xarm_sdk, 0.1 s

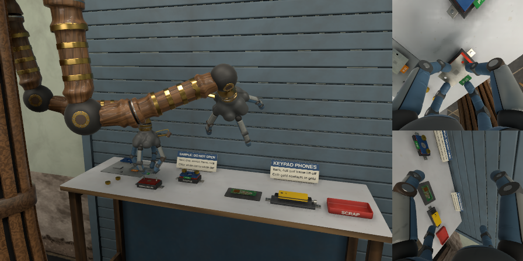R 609 -421 350, 73 34 -59, 64 -63 43, 195, tips 0 -110 179, 109 0 179, 0 109 179, -109 0 179. L 503 -25 87, 2 -1 -100, 39 -92 1, 60, tips 0 38 176, 35 1 178, 1 -41 177, -37 2 178. Base. Camera -328 -1056 571, 73 65 -23, 66 -75 0
right.set_servo_cartesian([609.3, -421.5, 350.0, 143.9, -42.9, 71.8])
right.set_gripper_position(850)
right.move_thumb(0.0, -109.6, 178.9)
right.move_index(109.4, 0.0, 179.0)
right.move_middle(0.0, 109.4, 179.0)
right.move_ring(-109.4, 0.0, 179.0)
left.set_servo_cartesian([503.3, -25.4, 87.4, 179.2, -1.2, 23.0])
left.set_gripper_position(259)
left.move_thumb(0.0, 38.3, 176.2)
left.move_index(35.2, 1.1, 178.3)
left.move_middle(0.5, -40.8, 177.4)
left.move_ring(-37.4, 1.5, 178.1)
base.move(0.0, 0.0, 0.0)

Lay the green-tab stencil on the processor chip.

right.set_servo_cartesian([609.6, -421.2, 349.9, 143.7, -42.9, 71.9])
left.set_servo_cartesian([499.1, -30.5, 71.7, 180.1, 0.1, 23.0])
left.set_gripper_position(194)
left.move_thumb(0.0, 38.1, 176.1)
left.move_index(25.0, -0.2, 174.5)
left.move_middle(0.2, -34.0, 175.6)
left.move_ring(-27.3, -0.4, 174.6)
